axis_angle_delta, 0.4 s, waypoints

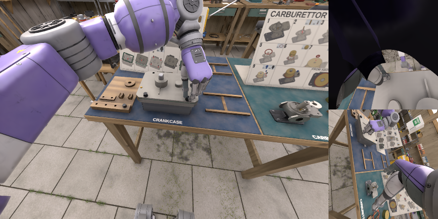R 348 -386 242, 27 -32 -91, 76 65 0, 96, tips 15 -12 123, 21 106 124, 4 106 125, -13 107 122. L 457 -37 103, -6 -3 -100, 88 47 -6, 0, tips 23 -37 123, 16 -57 125, 7 -45 63, -11 -43 56. Base. Camera 186 10 354, 63 8 -77, 13 -99 0

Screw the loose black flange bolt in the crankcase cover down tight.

right position: 0.0 0.0 0.0; rotation: -0.57 0.10 0.81 0.6; thumb: 0.0 0.0 0.0
left position: -0.2 0.0 0.1; rotation: 0.09 -0.07 -0.99 6.1; gripper: 0.1; thumb: -0.8 -3.6 -2.0; index: 0.8 3.9 -2.5; middle: 0.0 0.0 0.0; ring: 0.0 0.0 0.0
base: 0.0 0.0 0.0
